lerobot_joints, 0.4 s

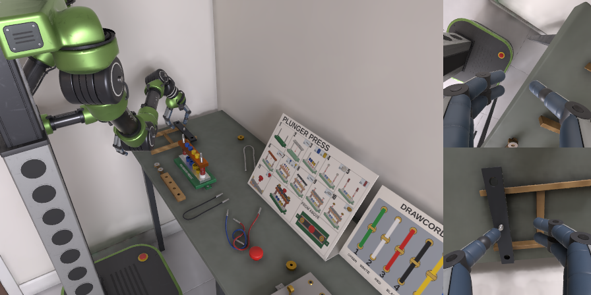R joints -57 30 75 -32 -82 -126, 459 249 860, -1 -1 -100, -100 0 1, 46, tips 0 -32 146, 12 30 146, -12 31 147. L joints -1 -51 141 -20 -54 -148, 218 250 810, 0 0 -100, 91 41 0, 33, tips 0 26 146, 12 -25 146, -12 -25 146. Torso joints 594. Base. Camera -43 -1072 1679, 39 72 -57, 87 -50 -4
{"right_j1.pos": -56.6, "right_j2.pos": 30.5, "right_j3.pos": 74.7, "right_j4.pos": -32.4, "right_j5.pos": -82.4, "right_j6.pos": -125.8, "right_grip.pos": 36, "right_thumb_x.pos": 0.0, "right_thumb_y.pos": -32.0, "right_thumb_z.pos": 145.6, "right_index_x.pos": 11.5, "right_index_y.pos": 30.4, "right_index_z.pos": 146.1, "right_middle_x.pos": -11.5, "right_middle_y.pos": 30.8, "right_middle_z.pos": 146.6, "left_j1.pos": -1.5, "left_j2.pos": -51.3, "left_j3.pos": 141.2, "left_j4.pos": -20.1, "left_j5.pos": -54.3, "left_j6.pos": -148.1, "left_grip.pos": 26, "left_thumb_x.pos": 0.0, "left_thumb_y.pos": 25.7, "left_thumb_z.pos": 145.6, "left_index_x.pos": 11.5, "left_index_y.pos": -24.6, "left_index_z.pos": 146.2, "left_middle_x.pos": -11.5, "left_middle_y.pos": -24.5, "left_middle_z.pos": 146.2, "t1.pos": 594.0, "forward.pos": 0.0, "left.pos": 0.0, "turn_left.pos": 0.0}

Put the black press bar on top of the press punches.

{"right_j1.pos": -54.9, "right_j2.pos": 34.5, "right_j3.pos": 65.4, "right_j4.pos": -32.7, "right_j5.pos": -76.5, "right_j6.pos": -124.1, "right_grip.pos": 36, "right_thumb_x.pos": 0.0, "right_thumb_y.pos": -32.2, "right_thumb_z.pos": 145.8, "right_index_x.pos": 11.5, "right_index_y.pos": 31.0, "right_index_z.pos": 146.0, "right_middle_x.pos": -11.5, "right_middle_y.pos": 31.3, "right_middle_z.pos": 146.5, "left_j1.pos": -1.5, "left_j2.pos": -51.4, "left_j3.pos": 141.2, "left_j4.pos": -20.0, "left_j5.pos": -54.3, "left_j6.pos": -148.1, "left_grip.pos": 26, "left_thumb_x.pos": 0.0, "left_thumb_y.pos": 25.7, "left_thumb_z.pos": 145.6, "left_index_x.pos": 11.5, "left_index_y.pos": -24.7, "left_index_z.pos": 146.1, "left_middle_x.pos": -11.5, "left_middle_y.pos": -24.6, "left_middle_z.pos": 146.2, "t1.pos": 594.0, "forward.pos": 0.2, "left.pos": 0.0, "turn_left.pos": 0.0}
